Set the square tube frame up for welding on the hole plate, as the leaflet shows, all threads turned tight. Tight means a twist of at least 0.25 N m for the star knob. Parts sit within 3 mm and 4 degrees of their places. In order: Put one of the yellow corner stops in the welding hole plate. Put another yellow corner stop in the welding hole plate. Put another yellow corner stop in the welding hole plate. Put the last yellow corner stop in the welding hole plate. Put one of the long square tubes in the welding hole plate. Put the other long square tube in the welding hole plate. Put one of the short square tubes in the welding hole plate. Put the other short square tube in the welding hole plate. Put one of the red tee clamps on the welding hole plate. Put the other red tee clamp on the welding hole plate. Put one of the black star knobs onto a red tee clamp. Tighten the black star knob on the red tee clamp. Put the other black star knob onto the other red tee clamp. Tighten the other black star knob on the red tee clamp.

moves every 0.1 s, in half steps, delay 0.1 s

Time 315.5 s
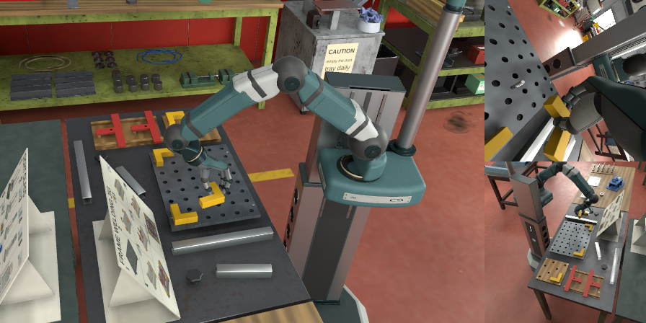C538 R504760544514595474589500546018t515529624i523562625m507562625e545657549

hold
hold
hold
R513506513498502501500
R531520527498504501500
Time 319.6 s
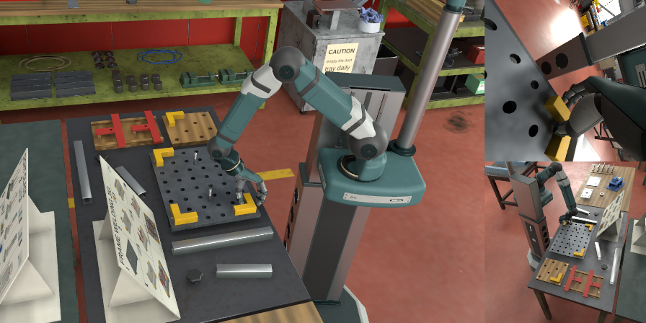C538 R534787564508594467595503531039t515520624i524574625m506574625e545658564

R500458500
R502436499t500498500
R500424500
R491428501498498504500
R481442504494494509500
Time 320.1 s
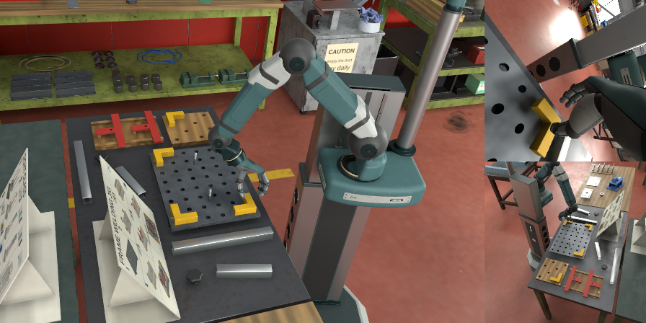C538 R533773564507594467595504531044t515518624i524576625m506576625e555647563

R460464506489484520500
R437484507484476530500
R409498512482464541500
R386502515483452553500
R376502517485444559500
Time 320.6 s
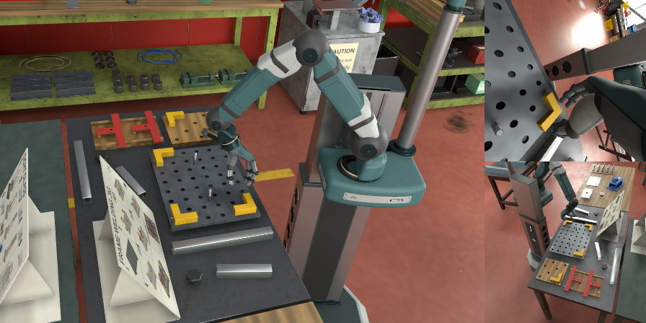C538 R516766566492589455581532549044t515518624i524576625m506576625e559644564

R373500517493440561500
R370502516499438559500
R369502515506438559500
R371502513512438557500
R371500513520438557500
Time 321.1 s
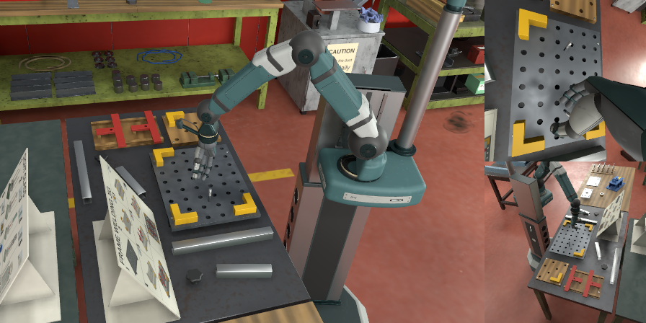C538 R482766569477579443519561577044t515518624i524576625m506576625e555647565

R371500513526438555500
R373500512531440556500
R374500511537442554500
R374498511541446552500
R376500510547450550500
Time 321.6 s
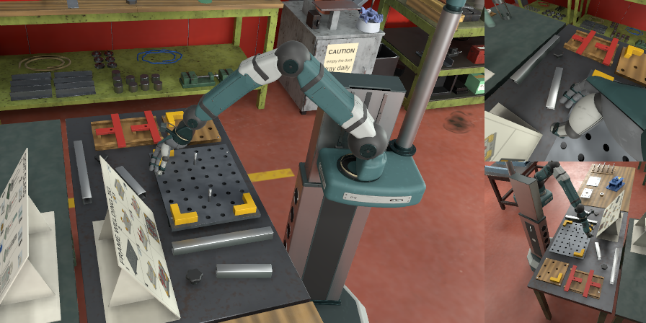C538 R448766573470581450449530581044t515518624i524576625m506576625e545659566

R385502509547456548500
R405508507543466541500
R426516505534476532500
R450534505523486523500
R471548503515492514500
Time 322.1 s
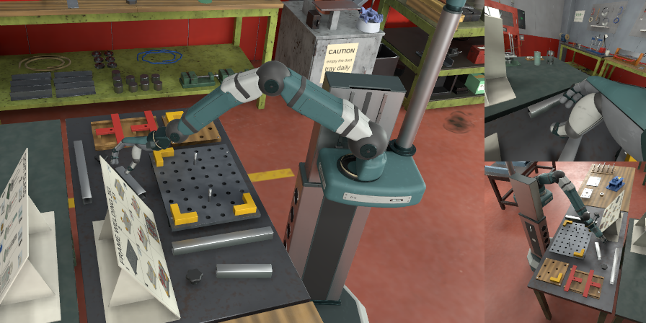C538 R422768575455584469423481561044t515518624i524576625m506576625e535676567

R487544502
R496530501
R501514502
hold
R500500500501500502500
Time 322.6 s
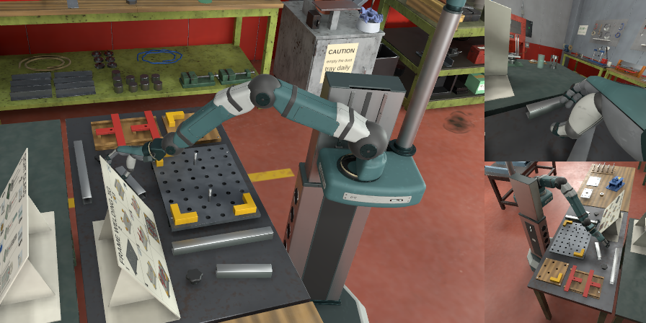C538 R419776576452583472423476558044t515518624i524576625m506576625e533682567

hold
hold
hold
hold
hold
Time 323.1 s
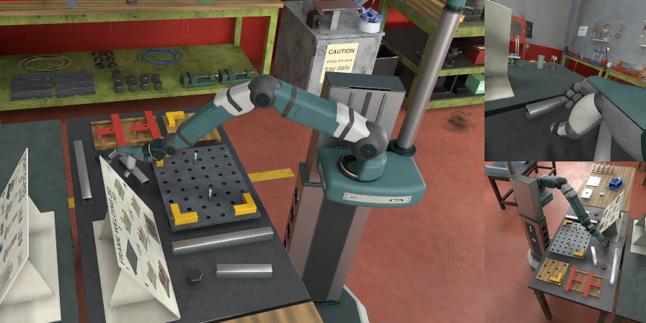C538 R419776576452583472423475558044t515518624i524576625m506576625e533682567

hold
R501500502
B500500493
B499500480
R499500503 B497500466
